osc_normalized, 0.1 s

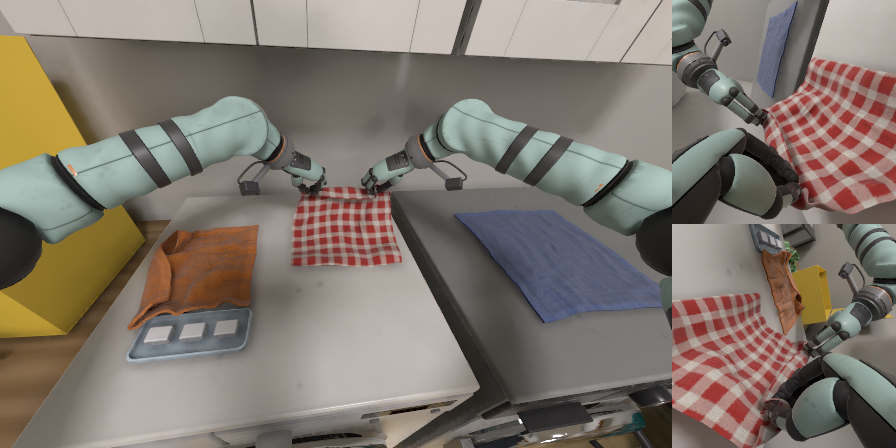R 680 -178 207, 49 0 -87, 0 100 0, 0, tips 13 37 102, 17 50 104, 4 48 104. L 688 -22 208, 49 0 -87, 0 100 0, 0, tips 14 -36 102, 18 -47 105, 4 -47 105. Base. Head -8 22. Camera 247 -14 473, 76 -13 -63, -13 -99 4

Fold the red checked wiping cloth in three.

[0.022, -0.001, -0.040, 0.000, 0.000, 0.000, 1.00, 0.000, 0.000, 0.000, 0.000, 0.000, 0.000, 0.000, 0.000, 0.000, 0.019, -0.001, -0.043, 0.000, 0.000, 0.000, 1.00, 0.000, 0.000, 0.000, 0.000, 0.000, 0.000, 0.000, 0.000, 0.000, 0.000, 0.000, 0.000, 0.000, 0.000]
